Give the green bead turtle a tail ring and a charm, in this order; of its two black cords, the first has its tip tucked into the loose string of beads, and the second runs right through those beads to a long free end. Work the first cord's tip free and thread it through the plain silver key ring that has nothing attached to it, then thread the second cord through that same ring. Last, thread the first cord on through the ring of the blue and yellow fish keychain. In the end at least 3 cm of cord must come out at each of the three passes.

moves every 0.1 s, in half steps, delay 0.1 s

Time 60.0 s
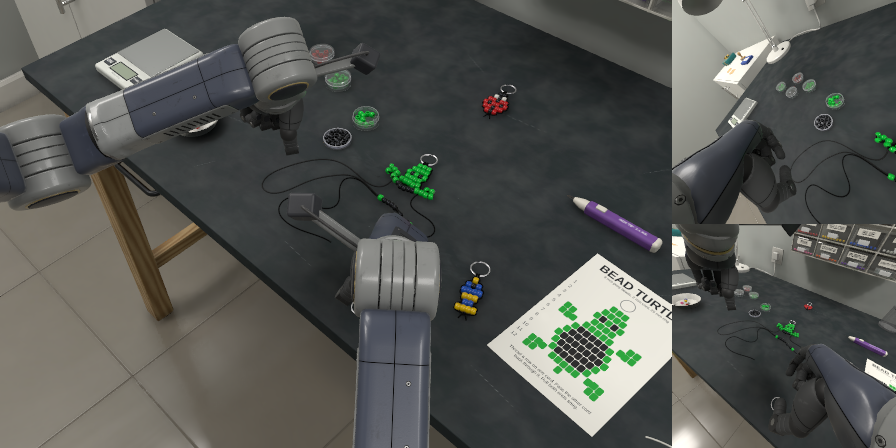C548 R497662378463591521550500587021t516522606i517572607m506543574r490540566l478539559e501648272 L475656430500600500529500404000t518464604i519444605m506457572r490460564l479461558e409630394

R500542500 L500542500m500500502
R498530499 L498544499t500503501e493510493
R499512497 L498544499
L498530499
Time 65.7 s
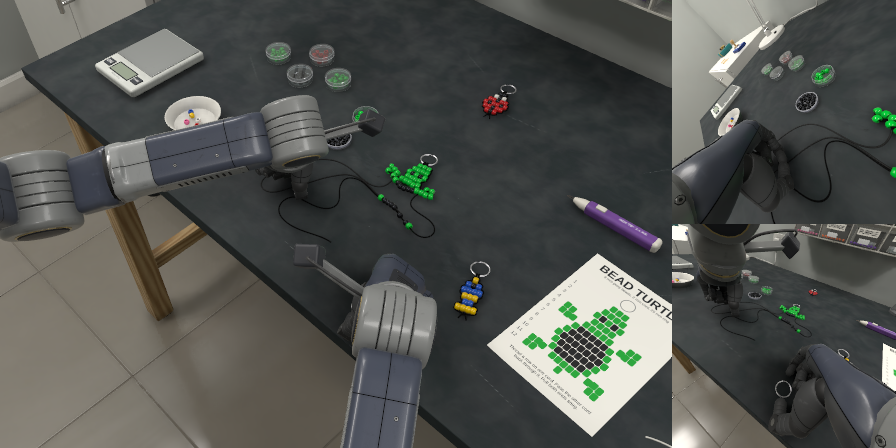C548 R498677377464591521550500587021t516522606i517572607m506543574r490540566l478539559e493651268 L475678430500600501530501405000t518461605i520450605m507456564r490459557l478459552e407637388

Lt500497499r499499499
Li500503500
Lr500498499
hold
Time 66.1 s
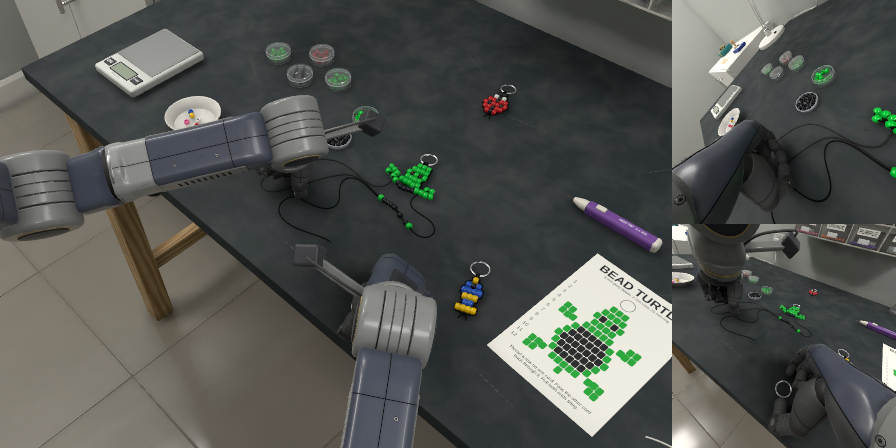C548 R498677377464591521550500587021t516522606i517572607m506543574r490540566l478539559e493651268 L475678430500600501530501405000t517461605i520450606m507455563r490458556l478458551e407637388

hold
Lt501496499
R500502500
hold
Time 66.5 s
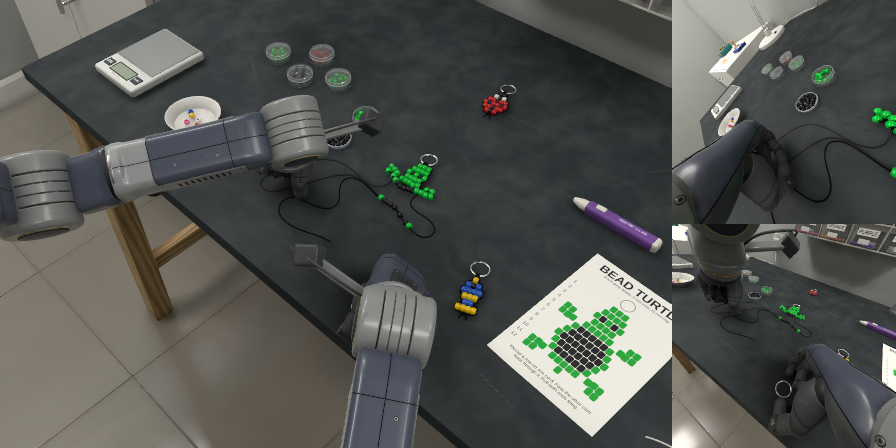C548 R498677377464591521550500587021t516522606i517572607m506543574r490540566l478539559e493651268 L475678430500600501530501405000t518461605i520450606m507455563r490457556l478458551e407637389

R498504499
Rt501505500i501495500
hold
hold
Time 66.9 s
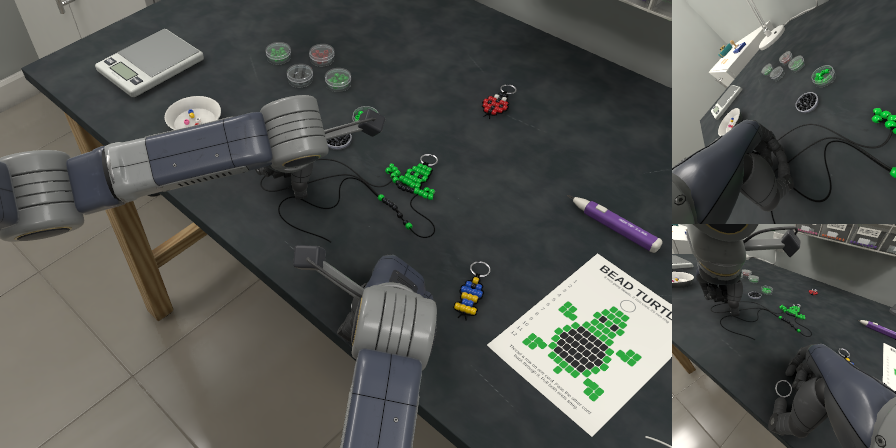C548 R498677377464591521550500587017t517525606i517569607m506543574r490540566l478539559e493651268 L475678430500600501530501405000t518461605i520450606m507455563r490457556l478458551e407637389

Ri500495500
R500502500i500495500
Rt500502500
Rt500503500i501495500
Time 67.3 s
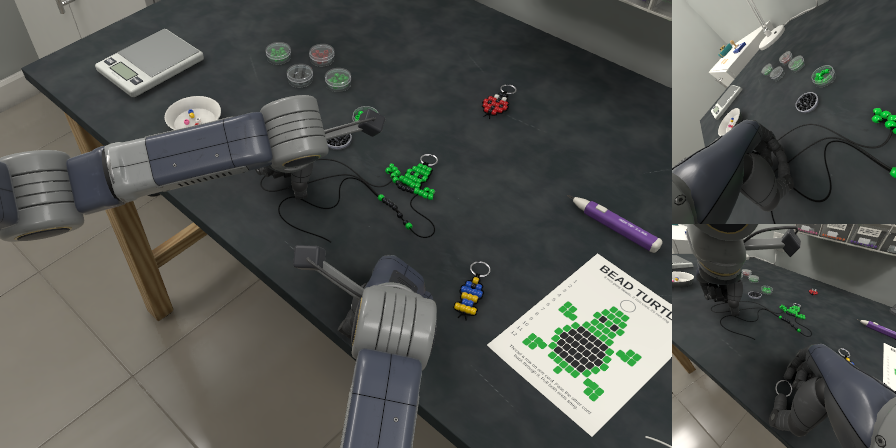C548 R498677377463591521550500587012t518527606i518564608m506543574r490540566l478539559e493651268 L475678430500600501530501405000t518461605i520450606m507455563r490457556l478458551e407637389

Rt500504500i501495500
R498504499t499501500i500499500
R498504499t499503498i500497498m500500497r500500498l501500498
Rr500500497
R498502499t500504498i501495498m500500497l501500497
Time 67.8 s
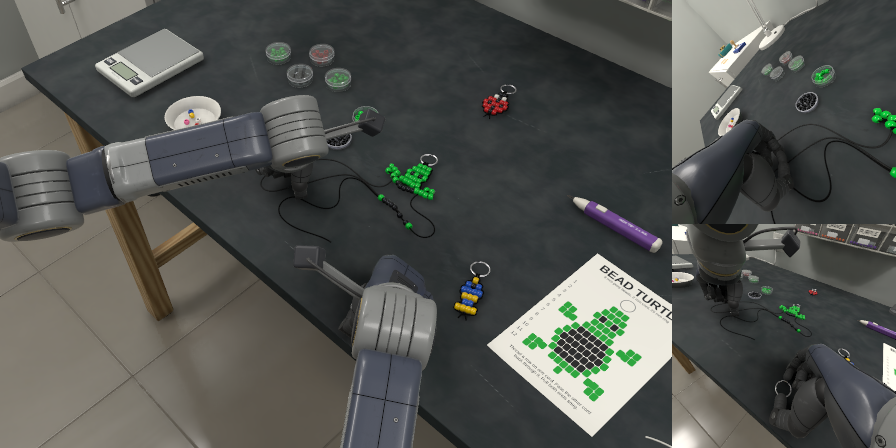C548 R498677377464591521550500587011t518528606i518564608m506544573r490540565l479539558e493651268 L475678430500600501530501405000t518461605i520450606m507455563r490457556l478458551e407637389

Rm500500497r500500497
Rm500500497r500500497l500500498
Rm500500497l500500498
Rm500500497r500500497l500501498
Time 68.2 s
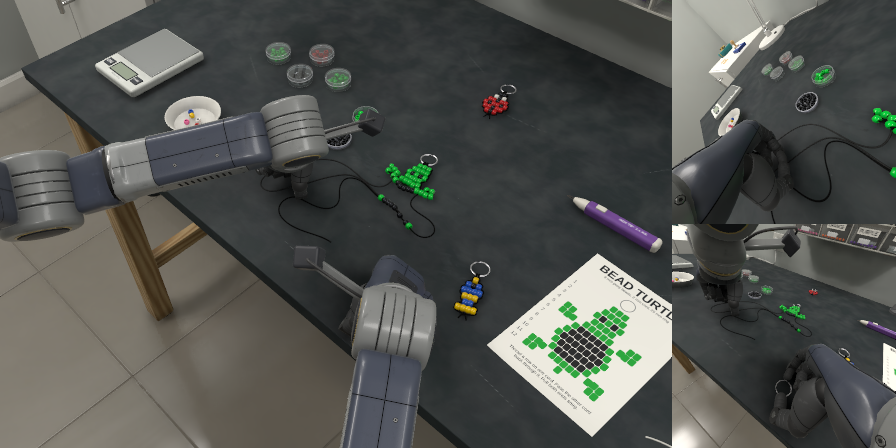C548 R498677377464591521550500587011t518528607i518564608m506544569r490540562l479539556e493651268 L475678430500600501530501405000t518461605i520450606m507455563r490457556l478458551e407637389

hold
Rm500500497r500501498l500501498
hold
L498506496
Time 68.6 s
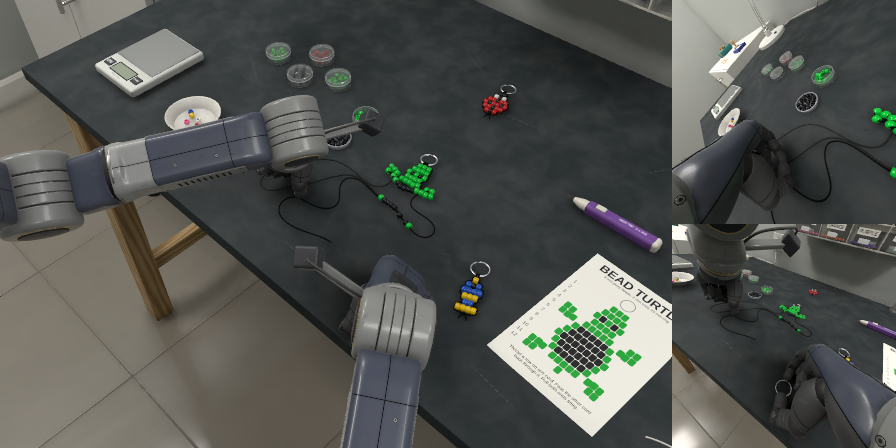C548 R498677377464591521550500587010t518528607i518564608m506544566r490541559l478541553e493651268 L475678430500600501530501405000t518461605i520450606m507455563r490457556l478458551e407637389

R500496500m500501499r500501499l500501499 L498498496
R498486499 L498488496
R498480499t499502499r500501499 L499478497t501496498i501504498
R499480497t499501499i500496498m500500501r500501500l501499501 L499474497e502488511
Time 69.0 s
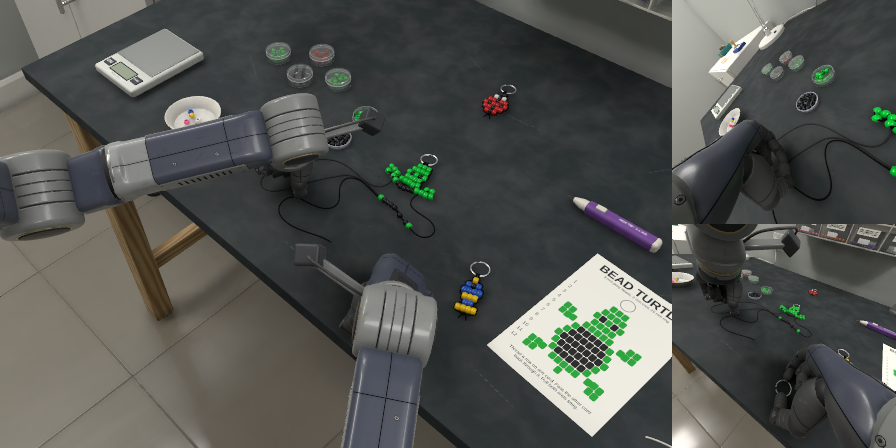C548 R498675377463591521550500587011t518529606i518564608m506544564r490542558l478541552e494651269 L475676430500600500530500405000t518461606i519450607m507455563r490457556l478458551e407636389

R499486497m500500502r500500501l501499502 L498482499
Ri501495498m500499503r500500502 Lt500495498
hold
hold
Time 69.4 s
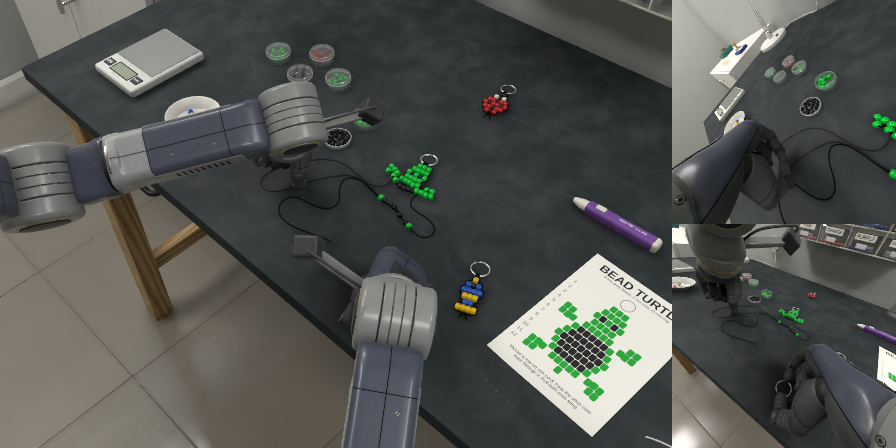C548 R498673377464591521550500587011t518528607i518564608m506544567r490542559l479541554e494651269 L475673430500600500530500405000t518461606i520450607m507455563r490457556l478458551e407635390

Lt501496498i500503498m500499499
Lt501498500i500501500m500500501r500501501l501500501
Lt501499500m500501503r500501502l501501502
Lt500499499m500501504r500501503l501501503
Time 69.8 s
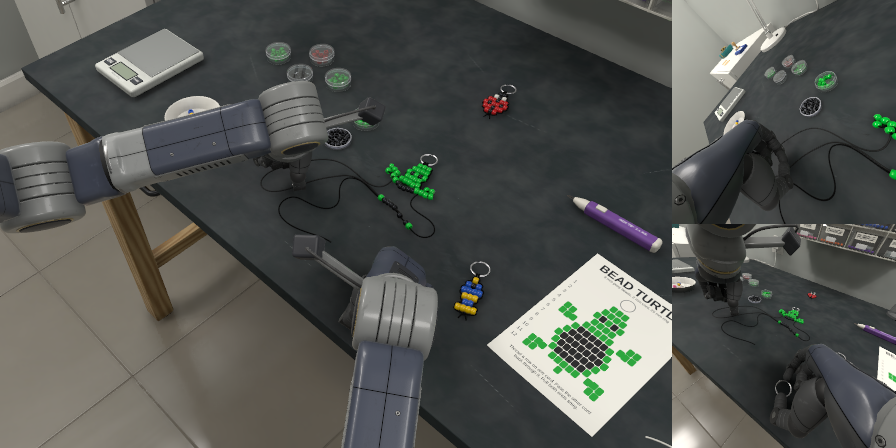C548 R498673377464591521550500587011t518528607i518564608m506544567r490542560l479541554e494651269 L475673430500600500530500405000t517461606i520450607m507455563r490457556l478458551e407635390

Lt500499499i500500499l500500501
L499500497t500502500i499496500m500500504r500502503l501501502
L499502497t500507502i498490501m500500506r500502504l501502503
L498504499t500509501i498488501m499500506r500501503l500501503
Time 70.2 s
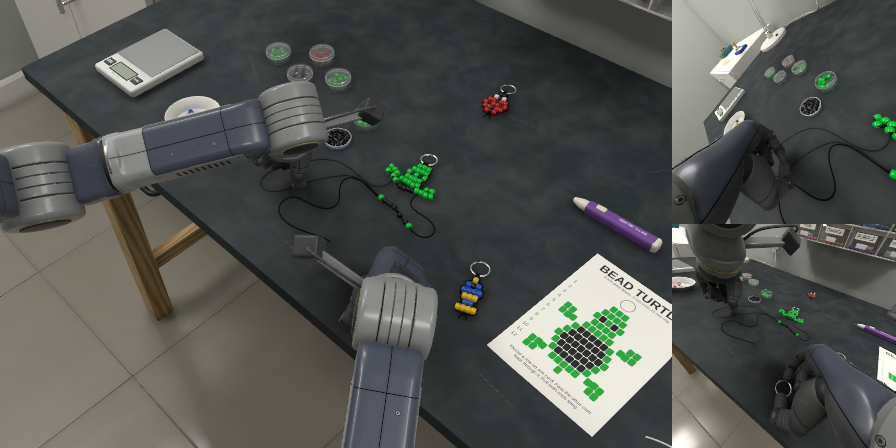C548 R498673377464591521550500587011t518528607i518564608m506544567r490542560l479541554e494651269 L475673430500600500530500405000t517462606i519447607m507456568r490459560l479460554e407635390

L498504499m499500505r500500502
Lt500503499r500500502l500500502
L501504498r500500502
L501506498r500500502l500500502
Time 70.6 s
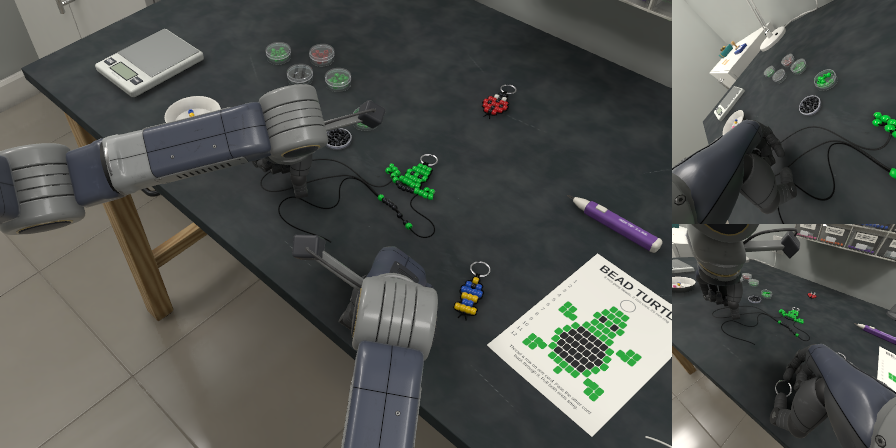C548 R498673377464591521550500587011t518528607i518564608m506544567r490542560l479541554e494651269 L475674430500600500530500405008t517470607i518437608m506456574r490460563l479461557e407635390

L498508499r500500502l500500502
L498512499
L498514499
L499514497
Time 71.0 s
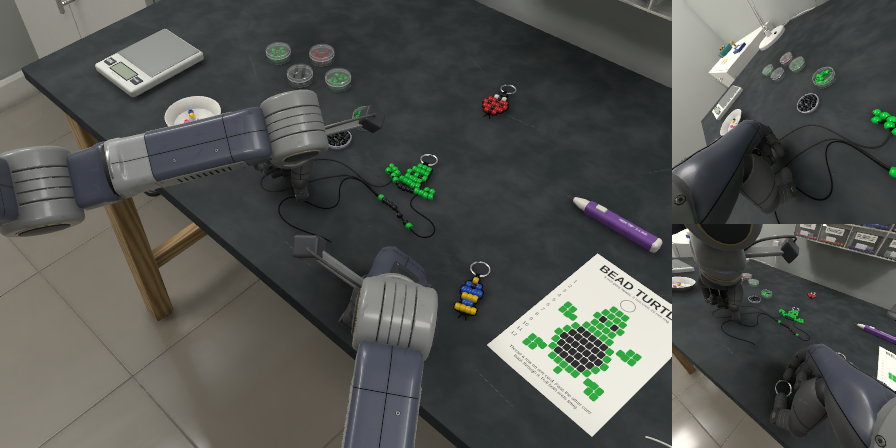C548 R498673377464591521550500587011t518528607i518564608m506544567r490542560l479541554e494651269 L475677430499600500530500405008t517470606i518436608m506456574r490460565l478461559e407636389

L499514497i500499500
hold
Lt500500501
Lt500499501
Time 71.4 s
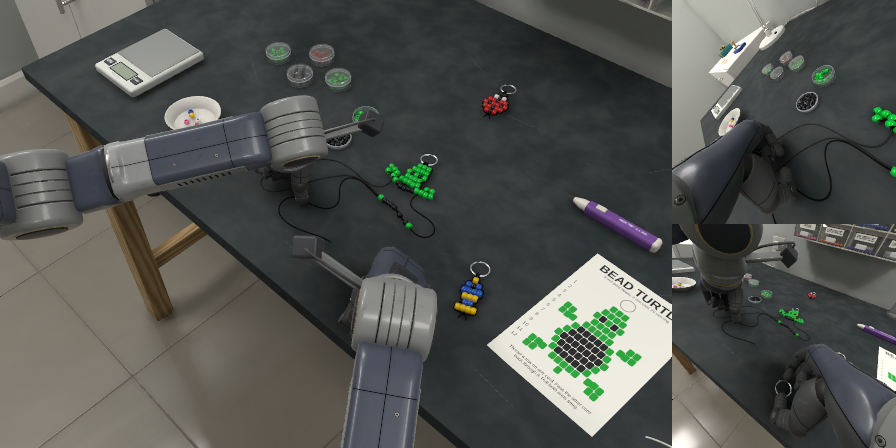C548 R498673377464591521550500587011t518528607i518564608m506544567r490542560l479541554e494651269 L475678430500600501530501405008t517469605i518437607m506456574r490460566l478461559e407636389

Lt501497500i500503500m500500498r500500499l501500499
Lt501495499i501504499m500500497r500500497l501500497
hold
Li500503500m500500497r500500497
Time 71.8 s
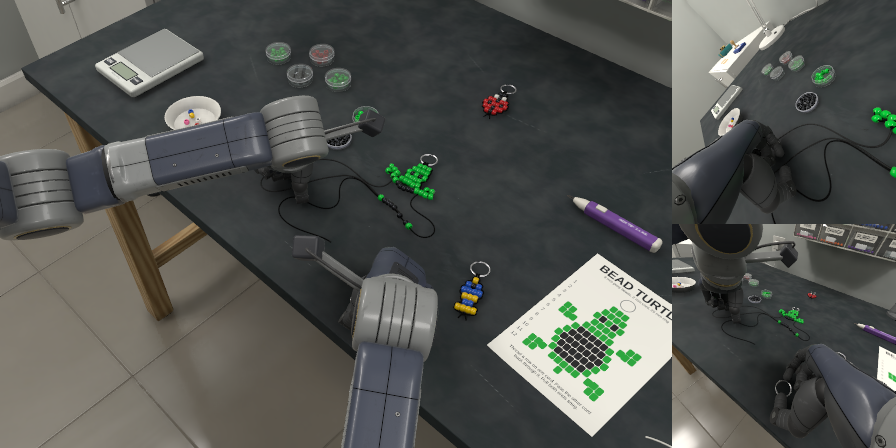C548 R498673377464591521550500587011t518528607i518564608m506544567r490542560l479541554e494651269 L475678430500600501530501405003t518466604i519439605m506456572r490460564l479461558e407636389

Lm500500497r500500497l501500498
hold
Lt500499500i500502501m500500497r500500497l500500498
Lt500498500m500500497r500500497l500500498
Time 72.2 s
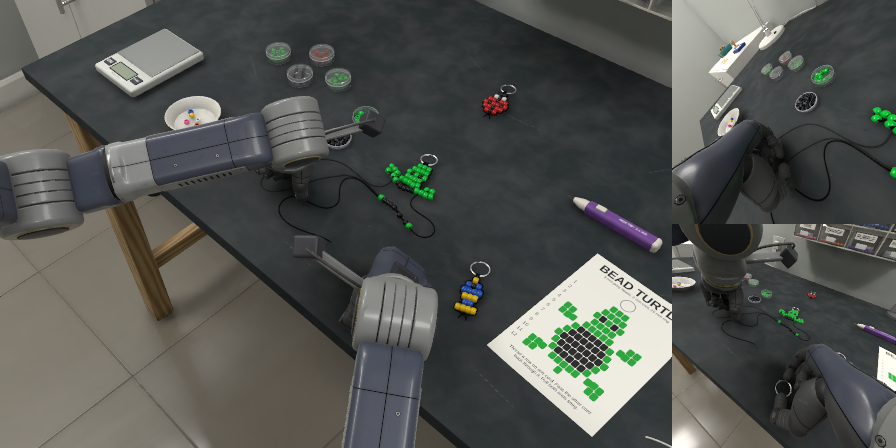C548 R498673377464591521550500587011t518528607i518564608m506544567r490542560l479541554e494651269 L475678430500600501530501405000t518464604i519441605m506456569r490460561l479461555e407636389

Ll500500498
Lt500498500i500502501m500500497r500499498l500499498
Lt500498500l500499498
Lt500498500i500502501m500499498r499499498
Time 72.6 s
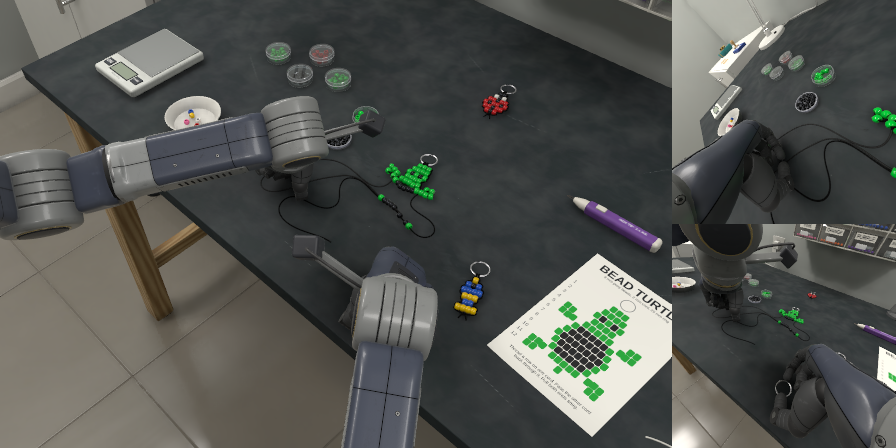C548 R498673377464591521550500587011t518528607i518564608m506544567r490542560l479541554e494651269 L475678431500600501530501405000t518461604i519444604m506456565r491459558l479460553e407636389

Lt500498500i500502501m500499498r499499499l500499499
Lt500498500
Lt500498500i500502501r500498499l500499499
Rt501502499i500496498m500500501r500499501l500500501 Lt500498500
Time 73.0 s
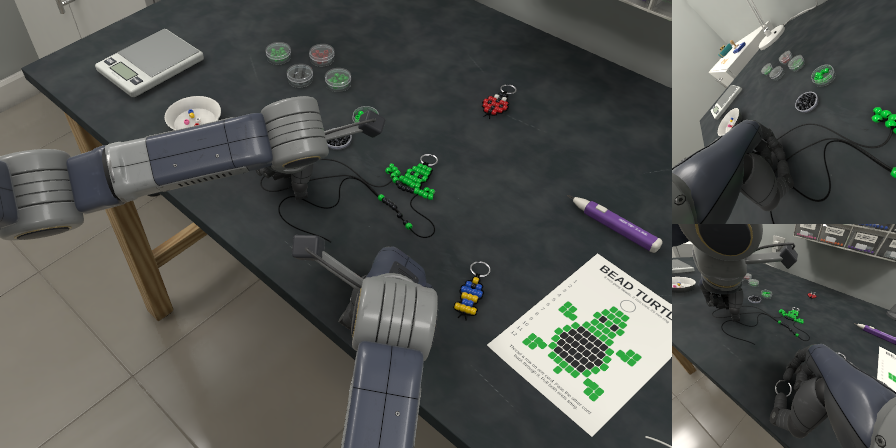C548 R498673377464591521550500587011t518528607i518564608m506544567r490542560l479541554e494651269 L475678430500600501530501405000t518460603i519446604m506455563r490459557l478459551e407636389

Li500502501
Lt500498500
hold
Lt500497499i500502500
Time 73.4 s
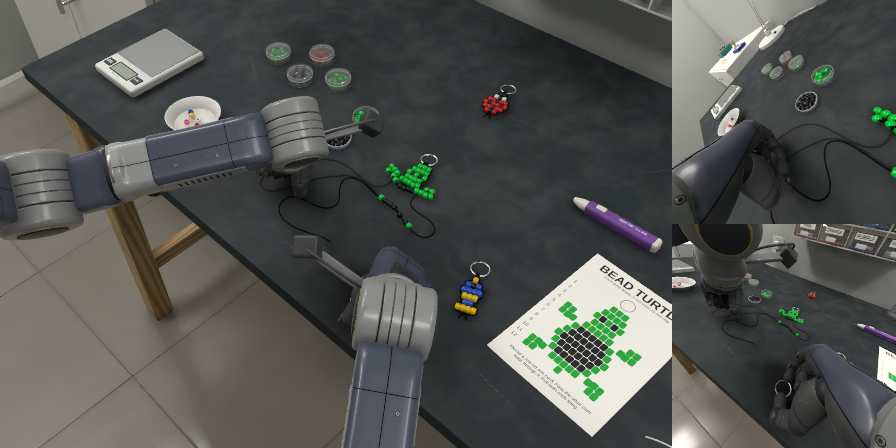C548 R498673377464591521550500587011t519528607i518564608m506544568r490541561l479540555e494651269 L475678430500600501530501405000t518459604i519447604m506455562r490457556l478458551e407636389

Li500503500
hold
Lt501497499
hold
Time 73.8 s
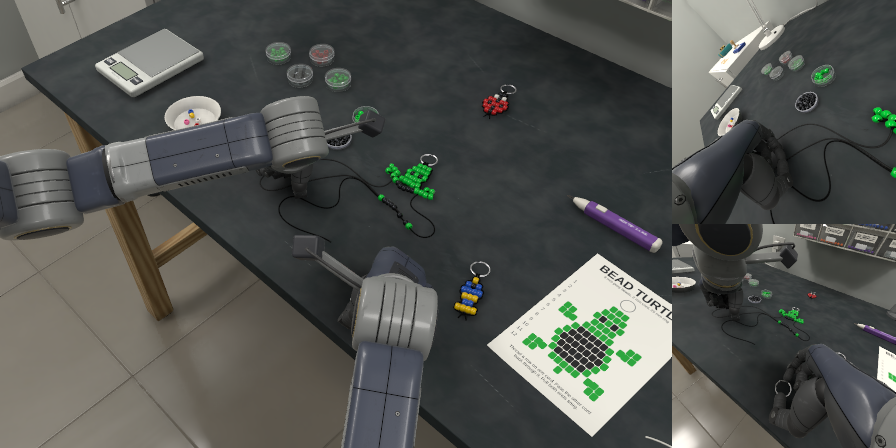C548 R498673377464591521550500587011t519528607i518564608m506544568r490541561l479541555e494651269 L475678431500600501530501405000t518458604i519447604m506455562r490457556l478458551e407636389

hold
hold
hold
hold
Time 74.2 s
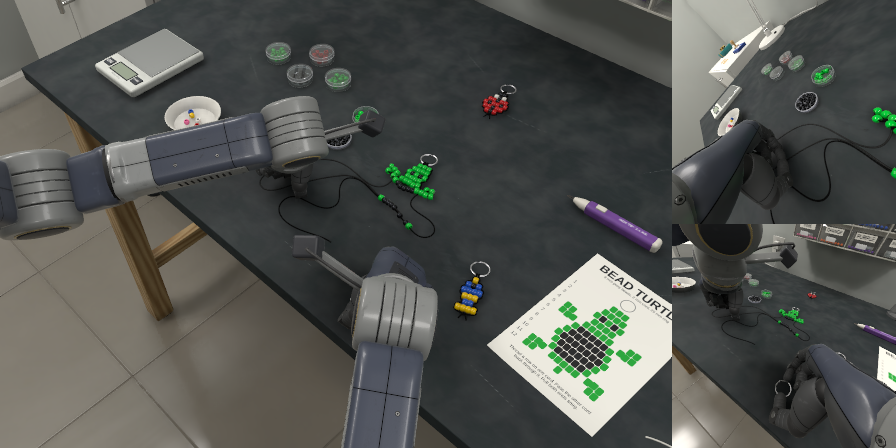C548 R498673377464591521550500587011t519528607i518564608m506544568r490541561l479541555e494651269 L475678431500600501530501405000t518458604i519447605m506455562r490457556l478458551e407636389

hold
hold
hold
hold
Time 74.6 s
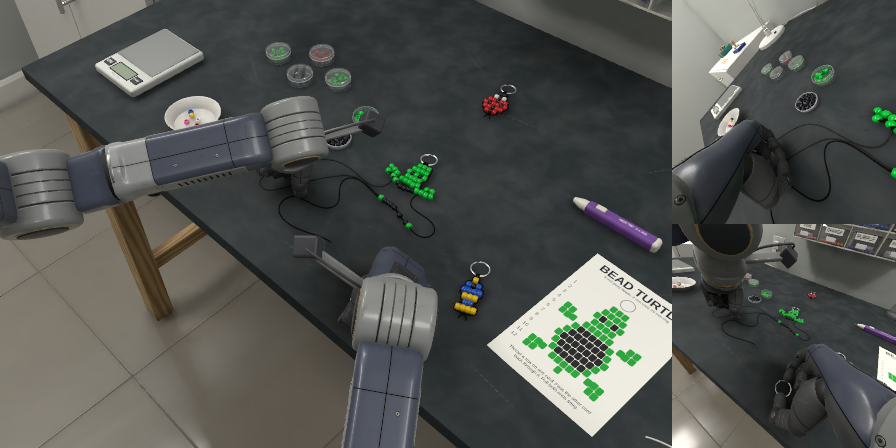C548 R498673377464591521550500587011t519528607i518564608m506544568r490541561l479541555e494651269 L475678431500600501530501405000t518458604i519447605m506455562r490457556l478458551e407636389

hold
Rt499502498
hold
hold
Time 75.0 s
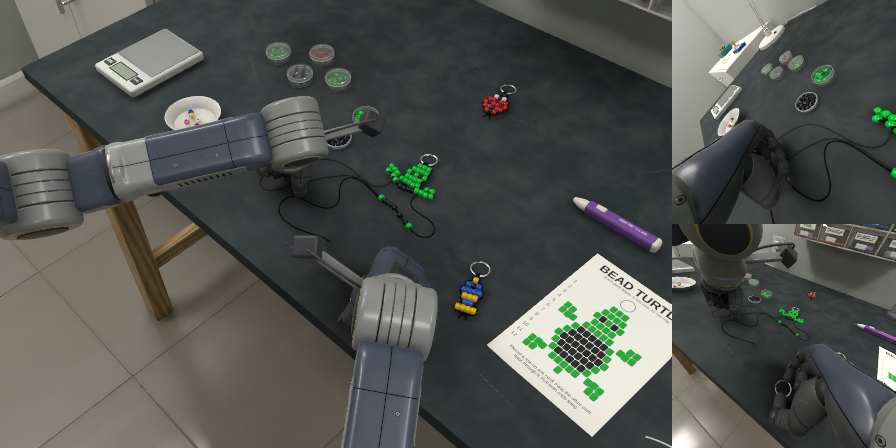C548 R498673377464591521550500587011t519528607i518564608m506544568r490541561l479541555e494651269 L475678431500600501530501405000t518458604i519447605m506455562r490457556l478458551e407636389

hold
hold
hold
hold
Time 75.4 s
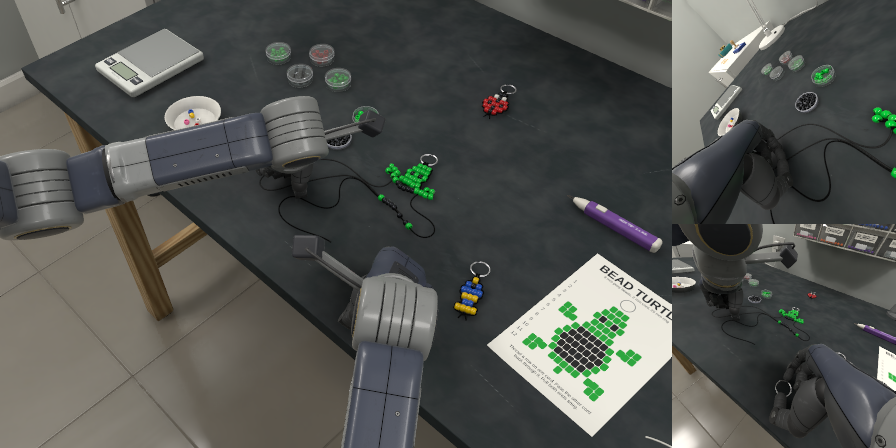C548 R498673377464591521550500587011t518528607i518564608m506544568r490541561l479541555e494651269 L475678431500600501530501405000t518458604i519447605m506455562r490457556l478458551e407636389

hold
hold
hold
hold
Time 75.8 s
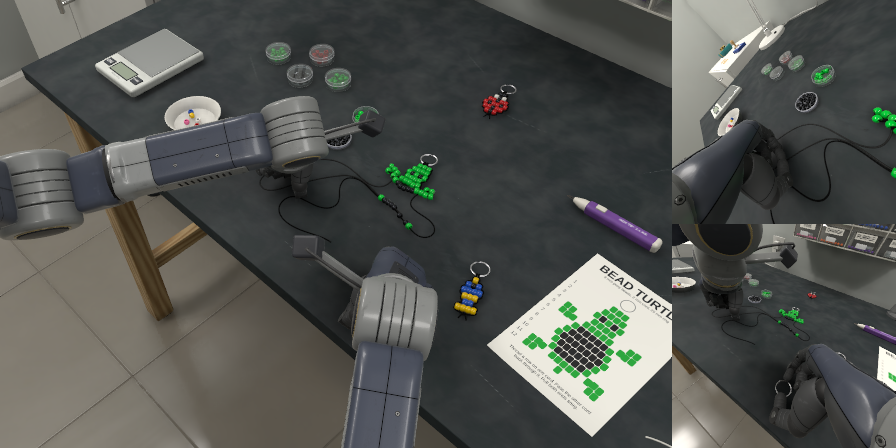C548 R498673377464591521550500587011t518528607i518564608m506544568r490541561l479541555e494651269 L475678431500600501530501405000t518458604i519447605m506455562r490457556l478458551e407636389

hold
hold
hold
hold
hold
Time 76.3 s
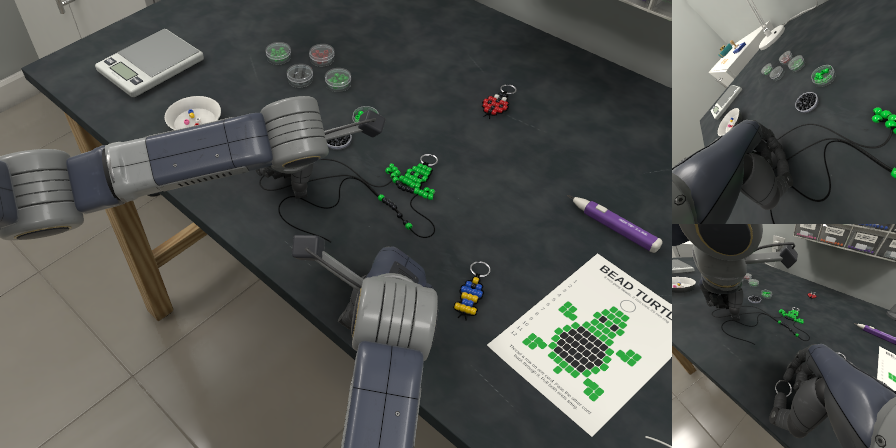C548 R498673377464591521550500587011t518528607i518564608m506544568r490541561l479541555e494651269 L475678431500600501530501405000t518458604i519447605m506455562r490457556l478458551e407636389

hold
hold
hold
hold
hold
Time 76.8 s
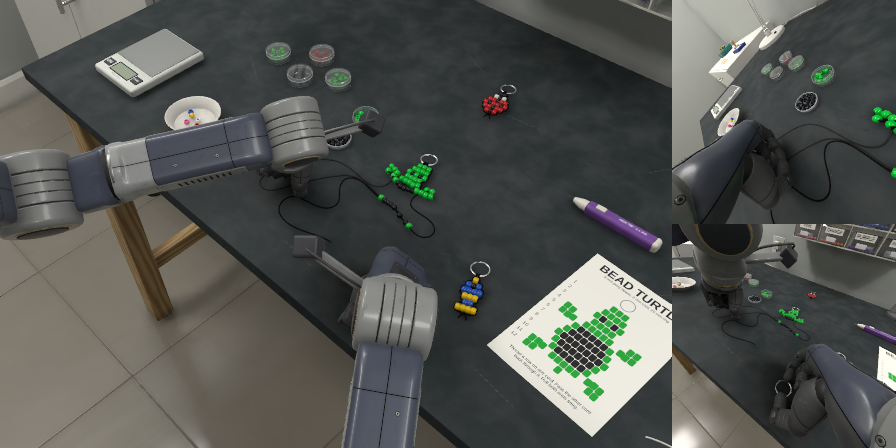C548 R498673377464591521550500587011t518528607i518564608m506544568r490541561l479541555e494651269 L475678431500600501530501405000t518458604i519447605m506455562r490457556l478458551e407636389

hold
Rt498502499
hold
hold
hold
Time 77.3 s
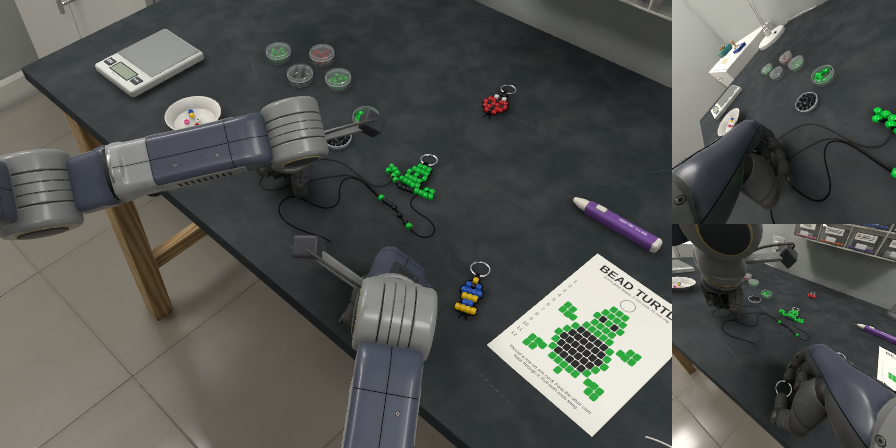C548 R498673377464591521550500587010t517528607i518564608m506544568r490541561l479541555e494651269 L475678431500600501530501405000t518458604i519447605m506455562r490457556l478458551e407636389

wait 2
L499504494
L499500494t500499500i500501501m500500502r500501501l500500501
L499496494t500505501i499496502m500503504r500500504l501502505
L499492494t500510503i499491502m500501509r500501506l501503506
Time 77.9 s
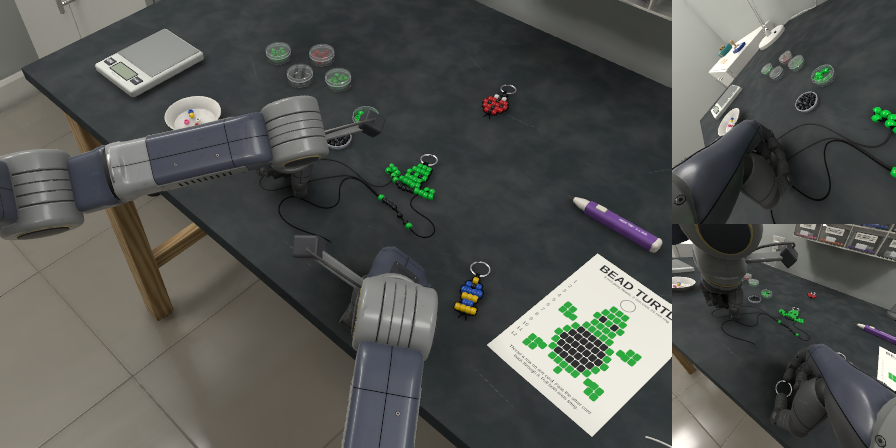C548 R498673377464591521550500587010t517528607i518564608m506544568r490541561l479541555e494651269 L475678430500600501530501405000t518458604i519447605m506455563r490457556l478458551e407636389

L498488496t500511503i499491502m500500510r500502508l501502506
L499488497t499507501i499494501m500499507
L499496497m500500502l500500503
L499502497m500500501r500500502
